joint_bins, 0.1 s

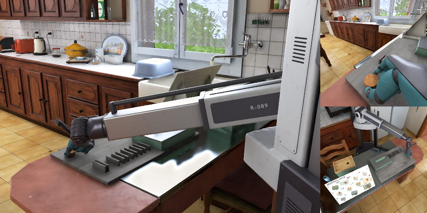R joints -66 77 282 -52 -58 133, 516 735 32, 33 52 -79, 85 -53 1, 13, tips 15 24 122, 14 73 123, 7 32 77, -8 29 69, -16 30 60. Torso joints 696. Base. Camera -631 635 550, 93 -21 -29, -22 -98 0

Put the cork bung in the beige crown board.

128 130 127 129 127 126 0 128 128 128 128 128 128 128 128 127 128 128 127 127 129 127 128 128 128 128
